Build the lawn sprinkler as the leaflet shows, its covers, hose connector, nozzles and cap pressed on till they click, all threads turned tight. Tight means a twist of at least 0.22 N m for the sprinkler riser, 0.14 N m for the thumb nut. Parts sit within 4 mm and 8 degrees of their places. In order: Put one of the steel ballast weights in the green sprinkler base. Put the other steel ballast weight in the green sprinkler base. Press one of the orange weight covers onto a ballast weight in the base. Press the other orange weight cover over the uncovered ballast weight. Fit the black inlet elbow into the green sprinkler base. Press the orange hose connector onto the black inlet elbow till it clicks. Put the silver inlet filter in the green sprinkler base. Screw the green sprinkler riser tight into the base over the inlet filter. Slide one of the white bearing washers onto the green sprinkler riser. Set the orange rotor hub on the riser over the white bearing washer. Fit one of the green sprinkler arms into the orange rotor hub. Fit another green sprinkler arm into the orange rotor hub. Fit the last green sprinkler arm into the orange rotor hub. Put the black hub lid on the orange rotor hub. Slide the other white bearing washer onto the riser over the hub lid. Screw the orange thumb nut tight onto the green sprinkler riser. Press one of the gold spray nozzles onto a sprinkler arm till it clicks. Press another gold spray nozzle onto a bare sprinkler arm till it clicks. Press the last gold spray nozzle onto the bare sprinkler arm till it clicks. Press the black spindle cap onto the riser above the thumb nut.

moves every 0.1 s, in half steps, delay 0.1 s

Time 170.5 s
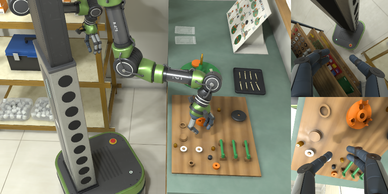C544 R555798510513599500585490552035t500473645i512526646m488525647e479732543 L428790642509592461437536569049t500534646i512468646m488467647e357708622

R494518414499468520500
R495512443498476508500
R496506470
R497500487498494499500
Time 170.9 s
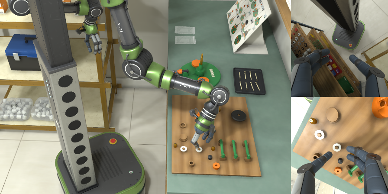C544 R554802496500600501575499566035t500473645i512526646m488525647e488730538 L429790642509592461437536569049t500534646i512468646m488467647e357708622

R501498498
hold
hold
hold
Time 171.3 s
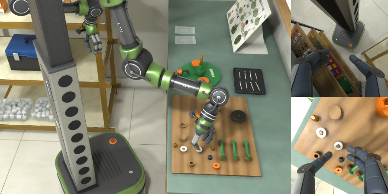C544 R554802495500600500574500567035t500473645i512526646m488525647e488730538 L428790642509592461437536569049t500534646i512468646m488467647e357708622

hold
hold
R499498504
hold
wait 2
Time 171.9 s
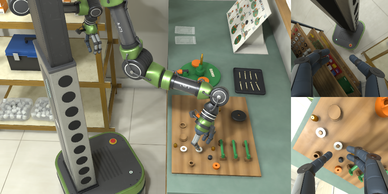C544 R554802495500600500574500567035t500473645i512526646m488525647e488730538 L429790642509592461437536569049t500534646i512468646m488467647e357708622

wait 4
R489512501500502500500
R483524502
R483534502
R489536501
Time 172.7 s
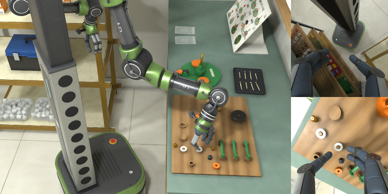C544 R553803495500600500575500567035t500473645i512526646m488525647e488730538 L429790642509592461437536569049t500534646i512468646m488467647e357708622

R496534501
R498530501
R498522501
R499516502
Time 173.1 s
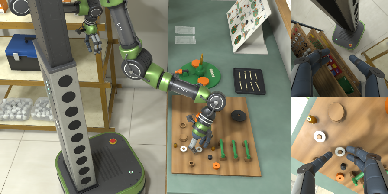C544 R552809495500600501575500567035t500473645i512526646m488525647e488730538 L428790642509592461437536569049t500534646i512468646m488467647e357708622

R500508500
hold
hold
Rt500504500i500496500m500495500
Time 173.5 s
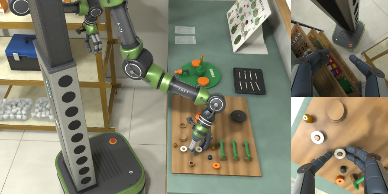C544 R552811495500600500575500567035t500473645i512526646m488525647e489730538 L429790642509592461437536569049t500534646i512468646m488467647e357708622

R498500501i500495500
Rt500504500m500495500
Rt500504500i500495500m500495500
Rt500504500i500495500m500495500
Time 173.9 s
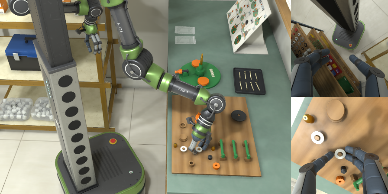C544 R552811496500600500575500567026t500477645i512521646m488520647e489730538 L429790642509592461437536569049t500534646i512468646m488467647e357708622

Rt500504500i500495500m500495500
Rt500499500i500495500m500499500
Rt500502499i500499499m500498499
Rt500505498i500498499m500496498
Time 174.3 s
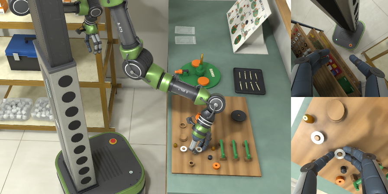C544 R552811496500600500575500567022t500478646i512517647m488518647e489730538 L429790642509592461437536569049t500534646i512468646m488467647e357708622

Rt500509497i500496498m500494498
Rt500507498i500497499m500495499
Ri500496499
Rm500494498
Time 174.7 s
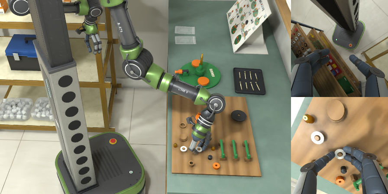C544 R552811496500600500575500567020t500481645i512518646m488517647e489730538 L429790642509592461437536569049t500534646i512468646m488467647e357708622

hold
hold
R500490500i500495498
R500480500
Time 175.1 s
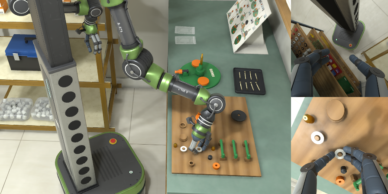C544 R552811496500600500575500567020t500481645i512518646m488517647e489730538 L429790642509592461437536569049t500534646i512468646m488467647e357708622

R498470499
R498462501t500506498m500494498
R498446501t500507498
R499428504
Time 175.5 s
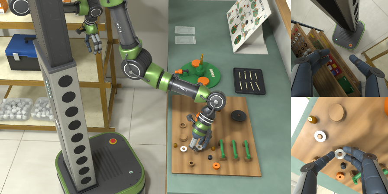C544 R552807495500600500575500567020t500480645i512517646m488517647e488730538 L429790642509592461437536569049t500534646i512468646m488467647e357708622

R501404513498496499500
R501384527499490498500i500495499m500493498
R504382553494478490500
R506392578493466486500
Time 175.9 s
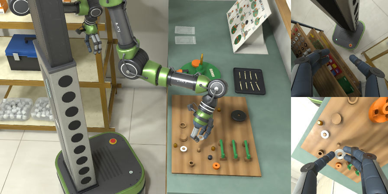C544 R552791498501600499573499569020t500481645i512517646m488517647e484731540 L429790642509592461437536569049t500534646i512468646m488467647e357708622

R509418606492456485500i500494498
R512442625493452488500
R513466636496452491500
R514482640500454494500
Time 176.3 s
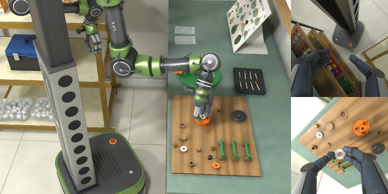C544 R554778515510599496554498584019t500480645i512517646m488517647e475732545 L428790642509592461437536569049t500534646i512468646m488467647e357708622

R516490641502456494500
R518492641501456496500
R518492641501456496500
R516492641501458496500
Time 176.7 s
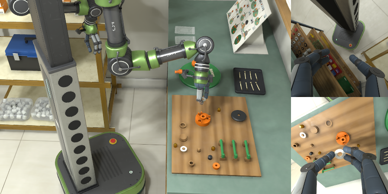C544 R557775538513599498531497595019t500480645i512517646m488517647e471733547 L428790642509592461437536569049t500534646i512468646m488467647e357708622

R516492641503458497500
R515492643502458499500
R517490643502458501500
R518490641502460501500
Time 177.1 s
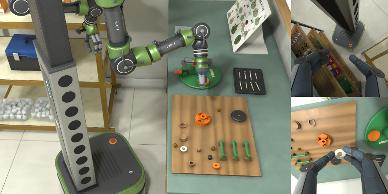C544 R560774561515599502508497600019t500480645i512517646m488517647e473733548 L428790642509592461437536569049t500534646i512468646m488467647e357708622

R518490641501462502500
R518490641499464504500
R518490641498464506500
R518490641498466508500
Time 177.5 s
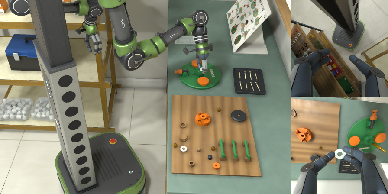C544 R563773585512599504486498599019t500480645i512517646m488517647e480732554 L428790642509592461437536569049t500534646i512468646m488467647e357708622

R518490641497468510500
R518492640495470511500
R517500629494476513500
R515510614492484514500
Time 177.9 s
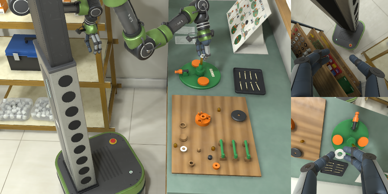C544 R566772608506600503469499595019t500480645i512517646m488517647e491728566 L429790642509592461437536569049t500534646i512468646m488467647e357708622

R509524581495492511500
R505532549
R501528521
hold
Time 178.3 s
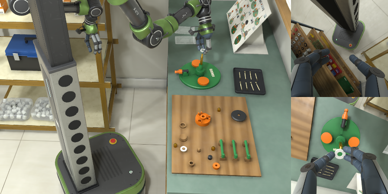C544 R568776621500600500464500593019t500480645i512517646m488517647e499722577 L429790642509592461437536569049t500534646i512468646m488467647e357708622

hold
hold
hold
hold
hold
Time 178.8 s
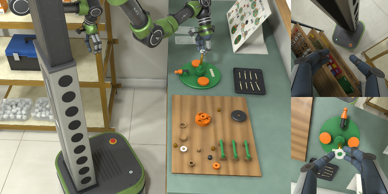C544 R568777622500600500464500593019t500480645i512517646m488517647e499721578 L428790642509592461437536569049t500534646i512468646m488467647e357708622

hold
R497498495
hold
hold
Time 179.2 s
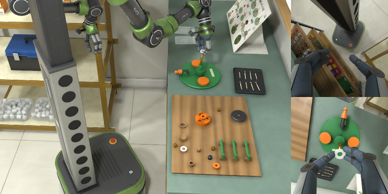C544 R568777622500600500464500593019t500480645i512517646m488517647e499721578 L429790642509592461437536569049t500534646i512468646m488467647e357708622

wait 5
R498506499501500502500
R498516499
R498530499
R498538499502500501500
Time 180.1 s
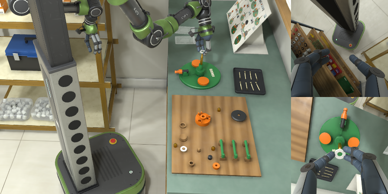C544 R568778622499600501464499593019t500480645i512517646m488517647e499721578 L429790642509592461437536569049t500534646i512468646m488467647e357708622

R498540499
R499536498
R499528498
R499520498
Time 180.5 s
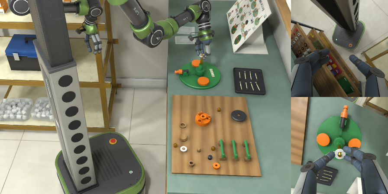C544 R568784622499600501464498593019t500480645i512517646m488517647e500721578 L429790642509592461437536569049t500534646i512468646m488467647e357708622

hold
hold
hold
hold
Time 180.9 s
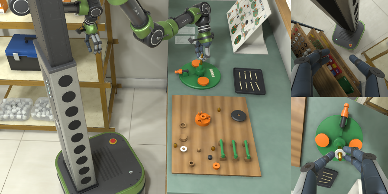C544 R568787622499600501464498593019t500480645i512517646m488517647e500721578 L429790642509592461437536569049t500534646i512468646m488467647e357708622

R499520498
R499538498
R499550498
R498544499
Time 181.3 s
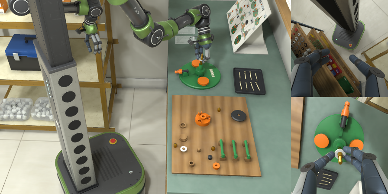C544 R568791622499600501464498593019t500480645i512517646m488517647e500721578 L429790642509592461437536569049t500534646i512468646m488467647e357708622

R498534499
R498524499
hold
hold
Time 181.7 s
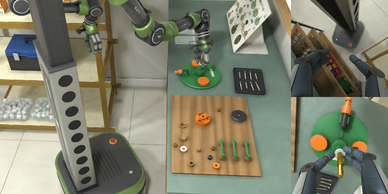C544 R568797622499600501464498593019t500480645i512517646m488517647e501720579 L429790642509592461437536569049t500534646i512468646m488467647e357708622

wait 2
Rt500504499i500497499m500496499
Rt500501500i500499500m500499500
Rt500498500i500502500m500502500
Rt500497500i500503500m500503500
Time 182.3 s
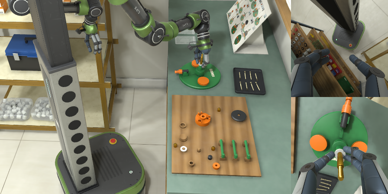C544 R568797622499600501464498593020t500480645i512517646m488517647e501720579 L429790642509592461437536569049t500534646i512468646m488467647e357708622

Ri500503500
hold
Ri500502500m500503500
Ri500502500
hold
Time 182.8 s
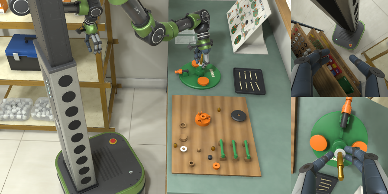C544 R568797622499600501464498593027t500477645i512521647m488521647e501720579 L429790642509592461437536569049t500534646i512468646m488467647e357708622

hold
R499488498t500496500i500504500m500504499
R497474497t500487500i500512500m500512499
R499450498t500480500i500520500m500520500
R499428498t500480500i500520500m500520500
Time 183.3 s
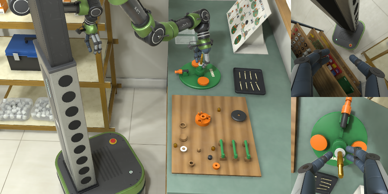C544 R568795622499600501464498593037t500472645i512526647m488526646e501720579 L429790642509592461437536569049t500534646i512468646m488467647e357708622

R499400498m500514500
R498378493503502497500
R494368478510506484500
R491376456523514469500
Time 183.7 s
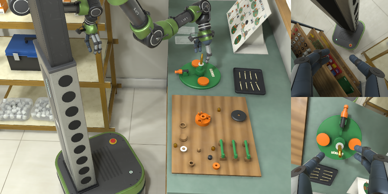C544 R568781622499600502464498593075t500453645i512545647m488545647e499722577 L429790642509592461437536569049t500534646i512468646m488467647e357708622

R486412430532532459500
R485452411540552459500
R487490403542568468500
R488516406543576478500
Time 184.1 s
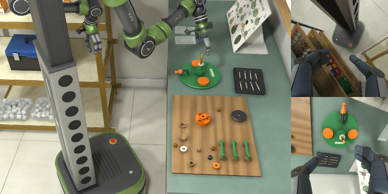C544 R567765613520597516476489597076t500453645i512546647m488546647e488728566 L428790642509592461437536569049t500534646i512468646m488467647e357708622

R492530415542580489500
R490536421543582495500
R493536426544584499500
R492536430541584503500
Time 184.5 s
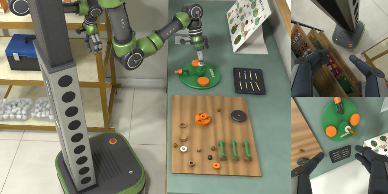C544 R566768599539589526517466592076t500453645i512546647m488546647e478732554 L428790642509592461437536569049t500534646i512468646m488467647e357708622

R492534431540584507500
R491534433537586510500
R492534436536586512500
R494532436533586515500
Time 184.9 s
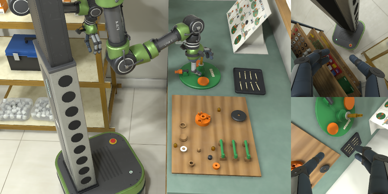C544 R565774587549584525557448564076t500453645i512546647m488546647e471733548 L428790642509592461437536569049t500534646i512468646m488467647e357708622

R494532436530586518500
R494532436530586520500
R495534434527586524500
R495534432526586526500
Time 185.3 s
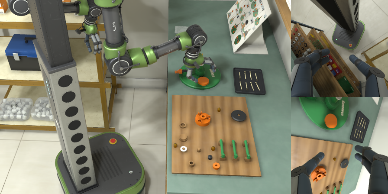C544 R564779577551585515583447518076t500453645i512546647m488546647e468733547 L428790642509592461437536569049t500534646i512468646m488467647e357708622

R496534431523586529500
R496534429521586530500
R497536425518584534500
R498538423517584538500
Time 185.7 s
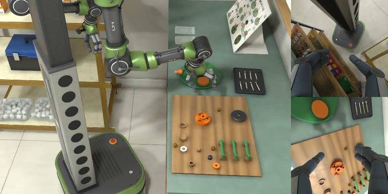C544 R563785565542591505587461469076t500453645i512546647m488546647e470733547 L428790642509592461437536569049t500534646i512468646m488467647e357708622

R497542418516582540500
R498542415514582541500
R496542414512576540500
R497538420510568540500
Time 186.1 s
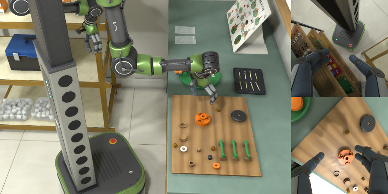C544 R562792552521598498568484429076t500453645i512546647m488546647e476732546 L428790642509592461437536569049t500534646i512468646m488467647e357708622

R497532435508554531500
R497524451505540520500
R498514470504524509500
R497506487501512504500
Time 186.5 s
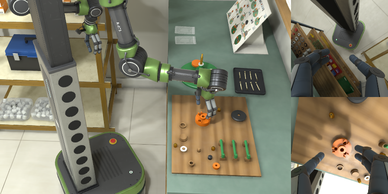C544 R562798540502600500542499409076t500453645i512546647m488546647e484731543 L429790642509592461437536569049t500534646i512468646m488467647e357708622

hold
R498498499
hold
hold
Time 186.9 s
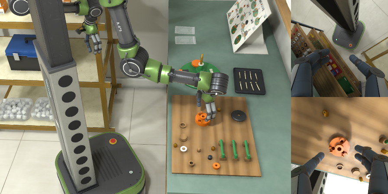C544 R561799539500600500537500407076t500453645i512546647m488546647e485731542 L428790642509592461437536569049t500534646i512468646m488467647e357708622

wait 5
R499500504
hold
hold
hold
